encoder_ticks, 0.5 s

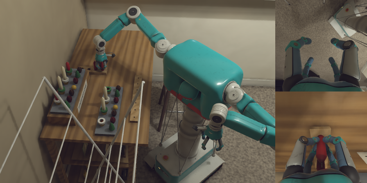R joints 72 116 -98 100 108 -61 -9, 294 -637 812, 1 0 -100, 100 2 1, 16, tips 0 -15 122, 14 0 121, 0 14 122, -15 0 122. L joints 57 91 -26 135 -68 102 -27, 306 337 963, -1 1 -100, 0 -100 -1, 70, tips 0 42 123, 41 0 123, 0 -41 123, -42 0 123. Torso joints 334. Base. Camera 1087 751 2100, -45 -56 -70, -78 63 0
2871,3371,930,3185,3277,1359,1949,16,0,-15,122,14,0,121,0,14,122,-15,0,122,2696,3085,1757,3582,1279,3210,1739,70,0,42,123,41,0,123,0,-41,123,-42,0,123,334,0,0,2048

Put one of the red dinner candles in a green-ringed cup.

2899,3399,991,3212,3279,1276,1983,1,0,1,113,-8,0,108,0,-8,108,7,0,108,2696,3084,1756,3581,1279,3210,1739,70,0,42,124,42,0,123,0,-42,123,-42,0,123,334,0,0,2048
